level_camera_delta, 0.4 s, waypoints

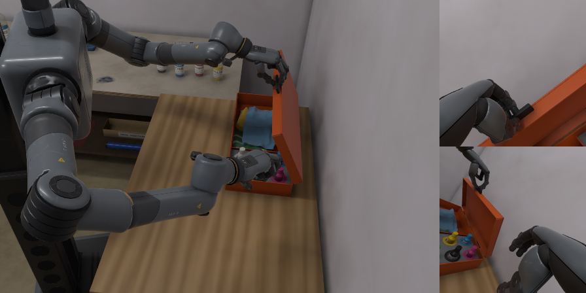R 139 804 771, 35 90 25, 75 -43 51, 62, tips 17 7 123, 27 86 125, 6 86 125, -13 40 67. L 209 751 1139, 42 91 -4, -90 42 10, 5, tips 18 -39 121, 25 -60 124, 6 -60 123, -13 -41 57. Base. Camera 1027, 3 67 74, 100 -4 0

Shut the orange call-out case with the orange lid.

R500500501500500500501t500500500i500500500m500500500r500500500 L465520504498500484505t500505502i500500501m500500501r500499501 B500500500
